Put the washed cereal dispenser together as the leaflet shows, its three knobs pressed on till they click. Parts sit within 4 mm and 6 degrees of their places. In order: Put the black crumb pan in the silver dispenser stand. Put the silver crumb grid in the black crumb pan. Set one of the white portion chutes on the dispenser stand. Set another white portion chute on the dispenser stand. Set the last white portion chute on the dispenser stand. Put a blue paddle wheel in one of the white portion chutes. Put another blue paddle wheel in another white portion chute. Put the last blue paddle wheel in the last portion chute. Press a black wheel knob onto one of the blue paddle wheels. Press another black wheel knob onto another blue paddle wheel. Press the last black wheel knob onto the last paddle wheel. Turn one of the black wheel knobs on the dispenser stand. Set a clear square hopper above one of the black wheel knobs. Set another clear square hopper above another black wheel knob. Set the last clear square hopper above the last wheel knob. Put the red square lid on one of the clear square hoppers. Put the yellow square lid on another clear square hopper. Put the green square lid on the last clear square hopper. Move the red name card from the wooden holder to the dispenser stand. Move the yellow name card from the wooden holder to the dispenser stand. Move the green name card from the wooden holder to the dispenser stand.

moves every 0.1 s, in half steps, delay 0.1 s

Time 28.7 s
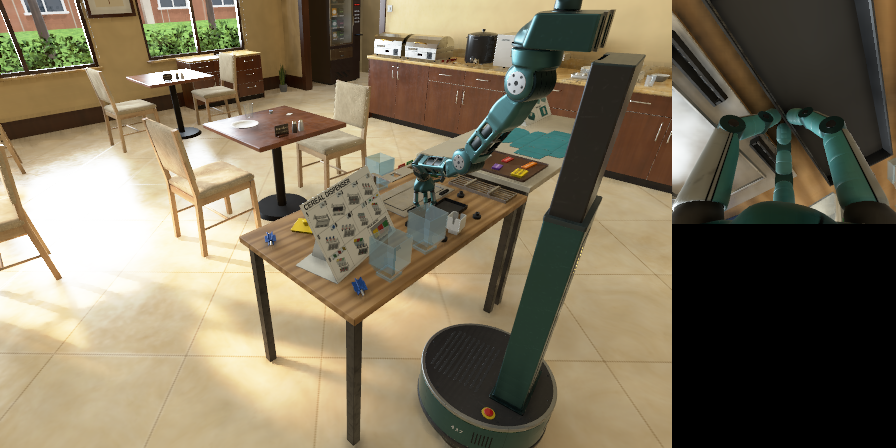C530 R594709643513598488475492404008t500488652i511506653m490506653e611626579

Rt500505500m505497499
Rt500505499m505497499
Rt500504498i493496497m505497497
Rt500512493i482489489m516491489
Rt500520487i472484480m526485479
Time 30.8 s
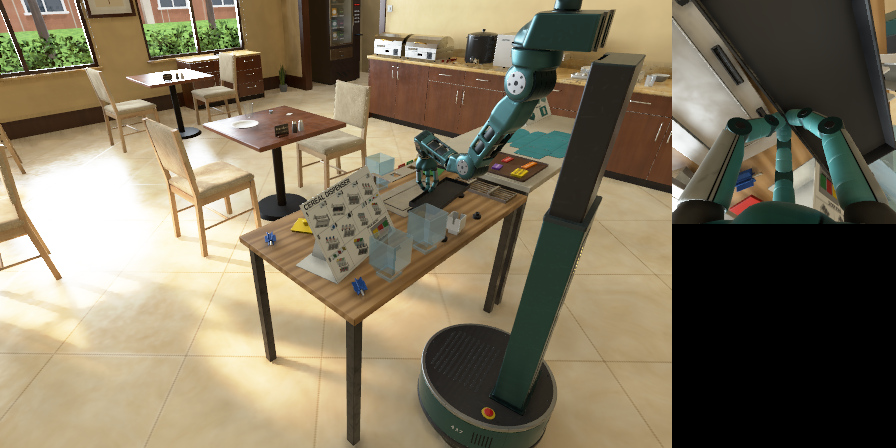C530 R594683643513599488475492404000t500494651i510506653m494503652e613628574

R500456500e500456500
R502456499e500458500
R500464500e500460500
R500480500e500474500
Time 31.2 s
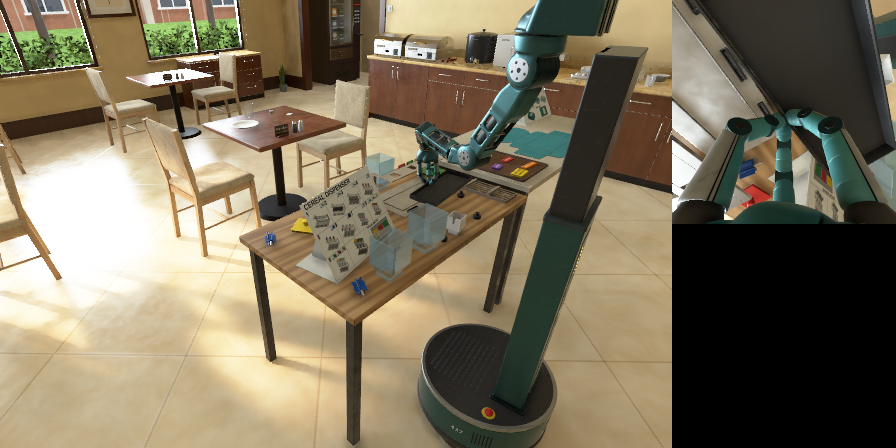C530 R595674643513599489475492404000t500494651i510506653m494503652e613620574

hold
hold
hold
hold
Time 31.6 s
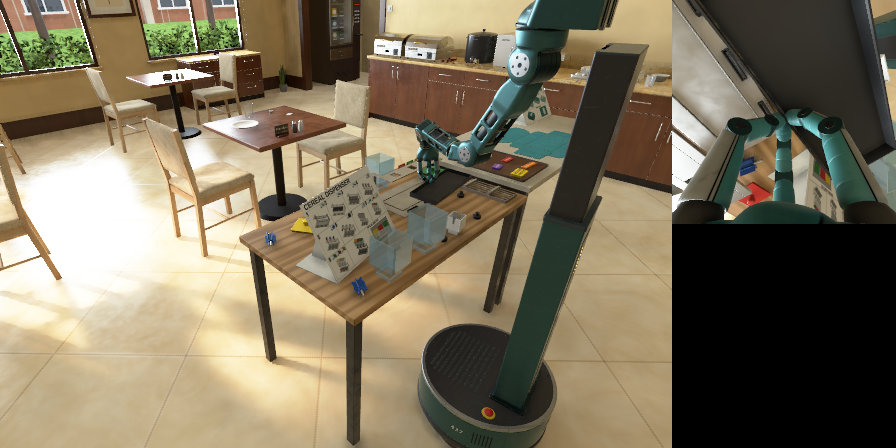C530 R595673643513599488475492404000t500494651i510506653m494503652e613617574

B499500499
B493500491
B483500477
B471501462
R509494495 B461502450
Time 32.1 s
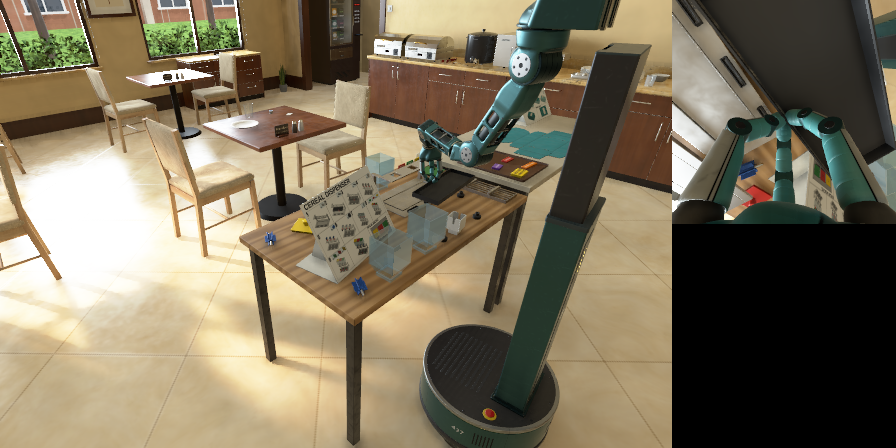C530 R600673643513598488472492404000t500494651i510506653m494503652e617617573

B453502441
R507494496 B447503434
R501496497500502500500 B444504429
R499498498 B445504429
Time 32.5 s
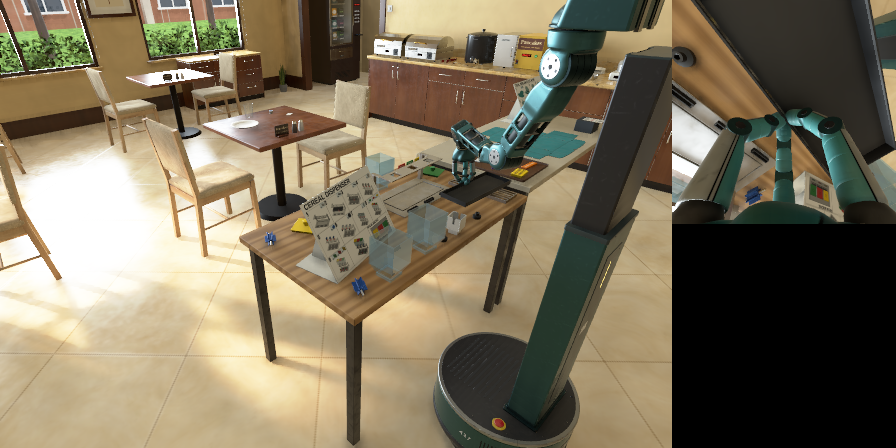C530 R636672635510598486456492411000t500494651i510506653m494503652e640617564

B448503435
B452503441
B459502449
R497500502 B469501461
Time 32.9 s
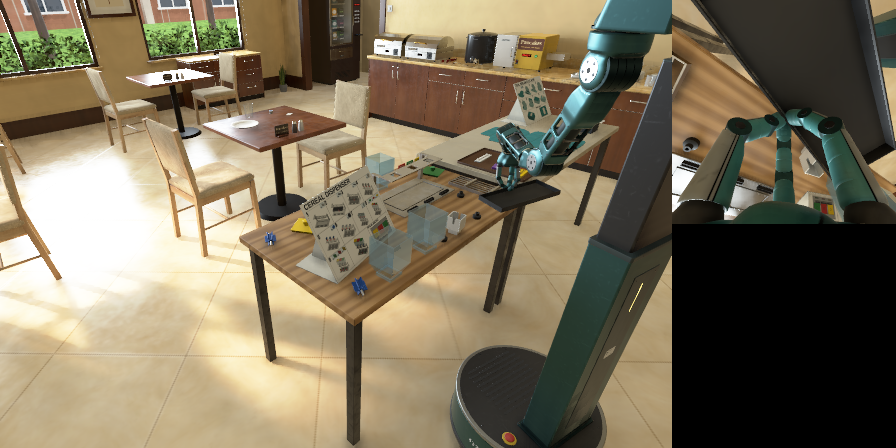C530 R676672618506599484437492422000t500494651i510506653m494503652e665617548

B480501475
R494502506 B492501489
R492502507499498498500 B503500495
B513500489
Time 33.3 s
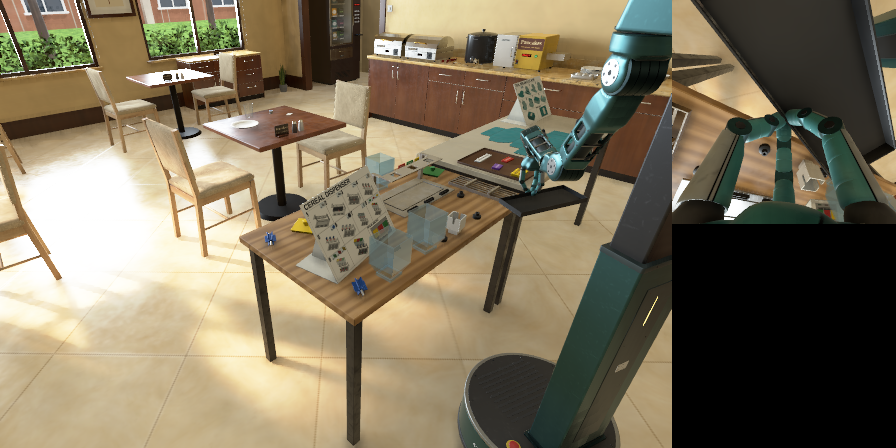C530 R690672608505599484431492428000t500494651i510506653m494503652e673617540

B522500478
R502500503 B531500469
B540499460
B547498452
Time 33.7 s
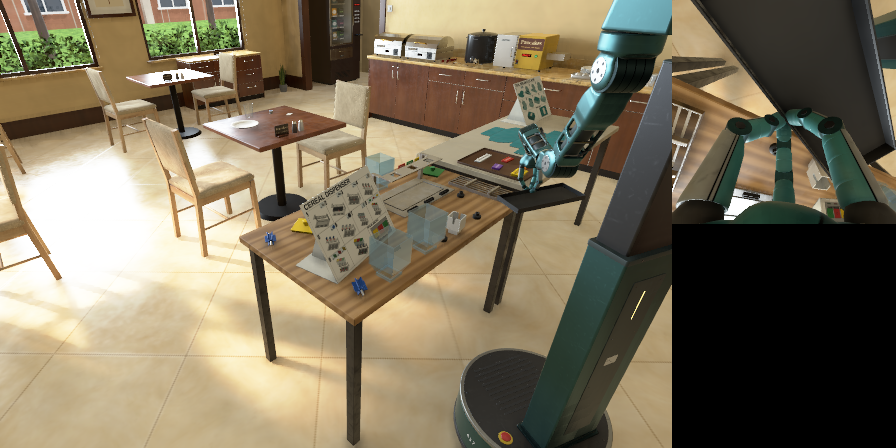C530 R693672616505599484428492431000t500494651i510506653m494503652e673617548

B553498447
B559497443
R501500502 B563497438
R503500501498502501500 B566496436
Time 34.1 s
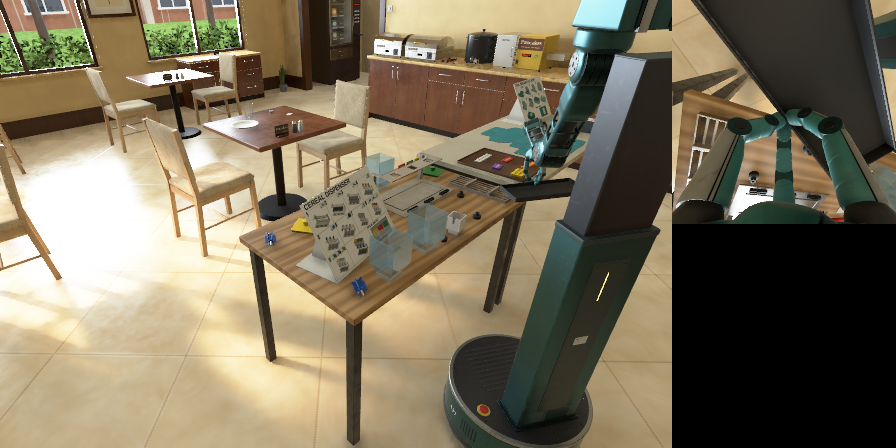C530 R707672635502599483418492443000t500494651i510506653m494503652e676617571

B567496434
B567496434
B567496436
B565496438
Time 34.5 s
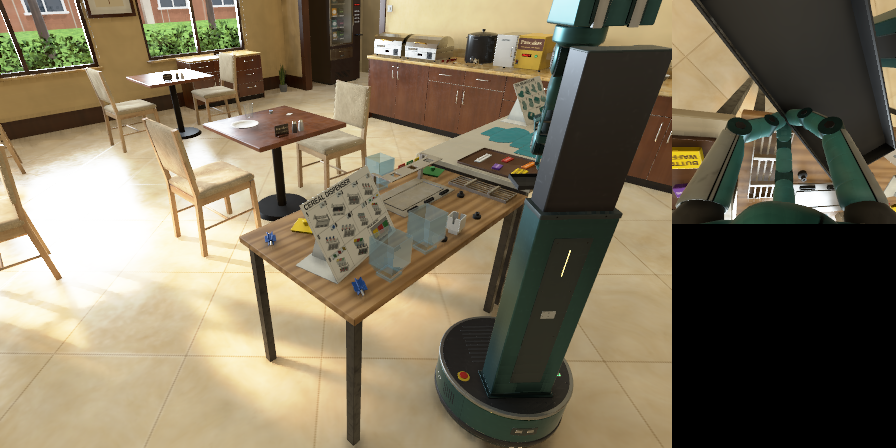C530 R728672655498599483408492461000t500494651i510506653m494503652e685617598

B560496442
B555497448
B549497455
B542498460
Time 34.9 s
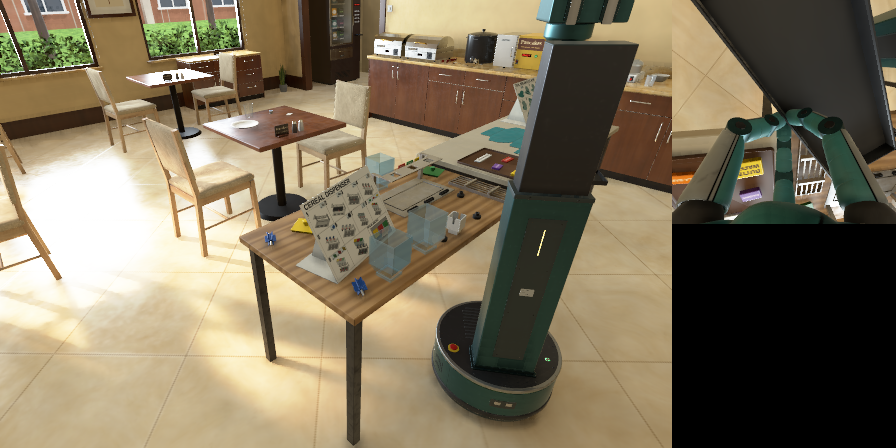C530 R750673670495598483403491479000t500494651i510506653m494503652e698617621

B534498469
R496496498 B526499477
B516499486
R496496498500498500500 B507499495
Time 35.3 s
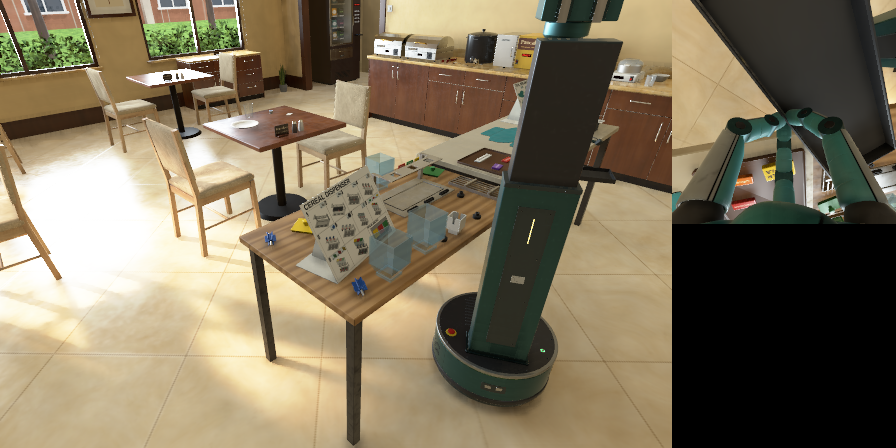C530 R765673676493598484401491489000t500494651i510506653m494503652e707617633

hold
hold
hold
hold
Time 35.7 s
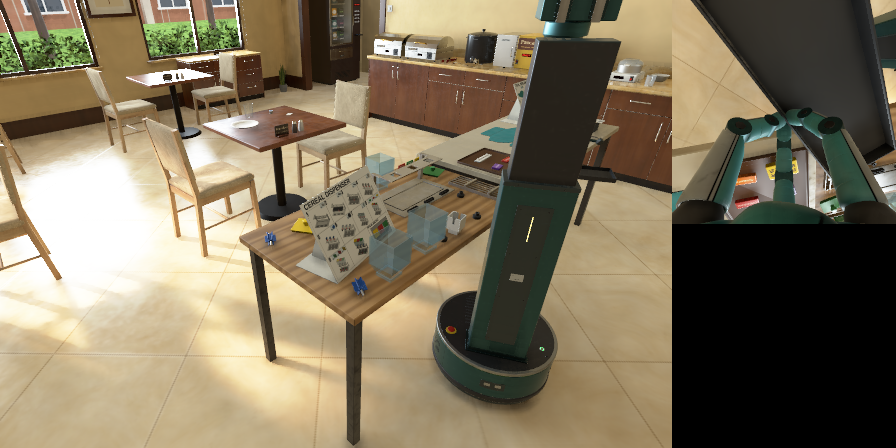C530 R765672677493599484401491489000t500494651i510506653m494503652e708617635

hold
R486502499500504500500 B500500500
R467504496503510501500
R439508492508520502500
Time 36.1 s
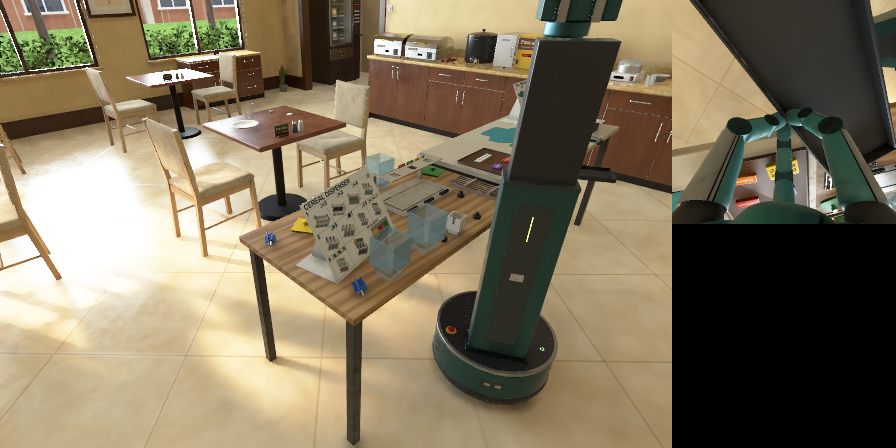C530 R764673677493599484401491490000t500494651i510506653m494503652e707617634

R415512491512528504500
R393516490514536508500
R380520491518540510500
R374522489519542512500
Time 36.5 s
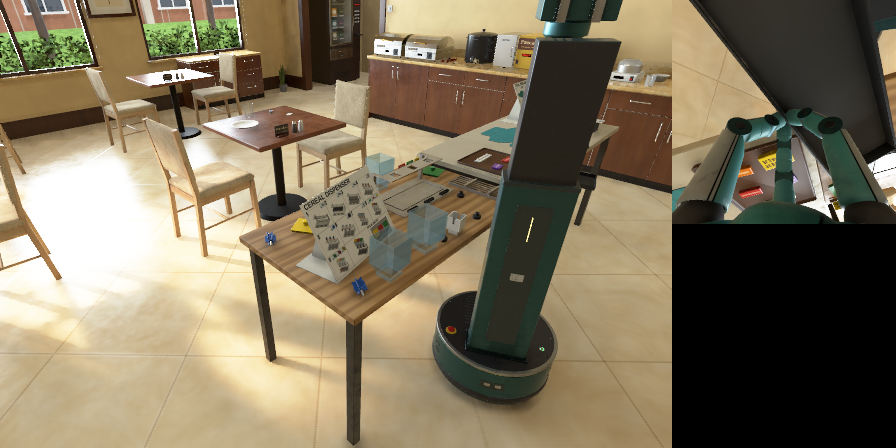C530 R746675676488599495401489510000t500494651i510506653m494503652e697622626

R373522487516546516500
R372520486516546518500
R371520484515546521500
R371518484512548523500
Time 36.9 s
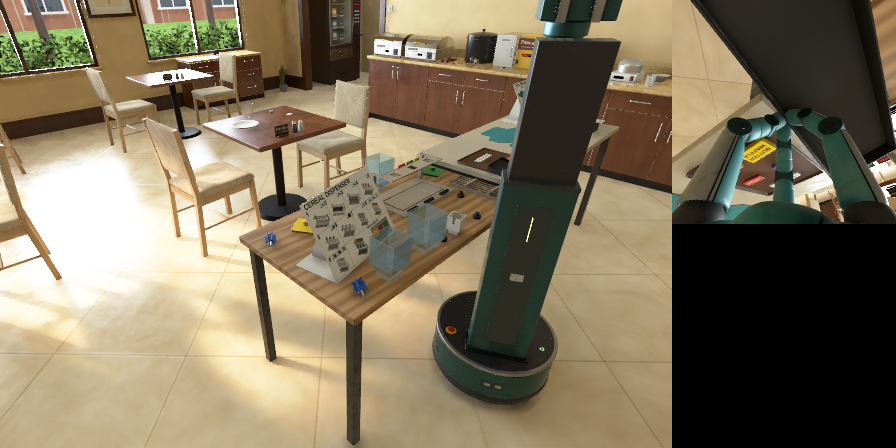C530 R718680674481597515411477539000t500494651i510506653m494503652e686626612

R371518484507550524500
R372516481504550523500
R372514477501550525500
R371512475497550525500
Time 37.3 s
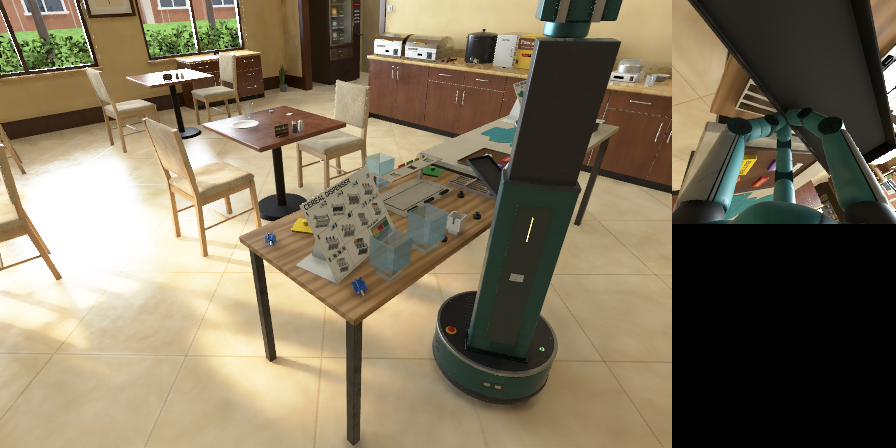C530 R690684671476592531436461566000t500494651i510506653m494503652e682626600

R372510474493550523500
R371508472487550522500
R372508470483548522500
R372506470478548518500
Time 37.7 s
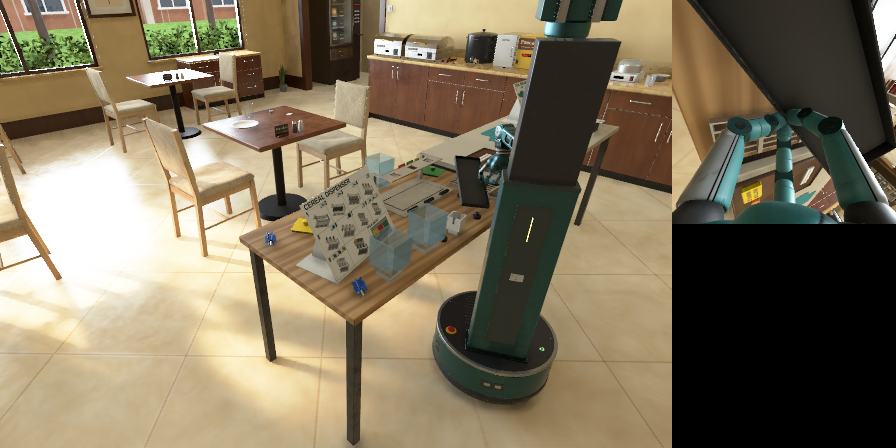C530 R662686665476590536472458586000t500494651i510506653m494503652e685626595

R369506469476548514500
R369508472471546510500
R369510476469542507500
R377512490473536505500
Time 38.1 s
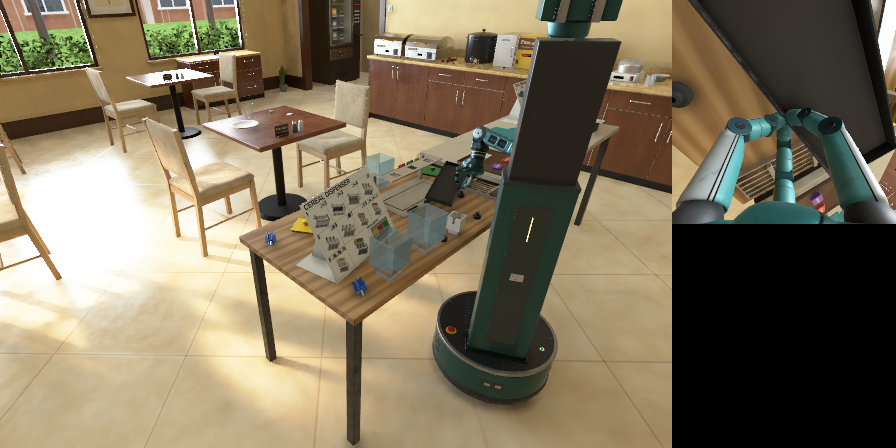C530 R634688658481594529509473596000t500494651i510506653m494503652e683626604

R392518507478528502500
R414526528485516502500
R432530543
R443532553
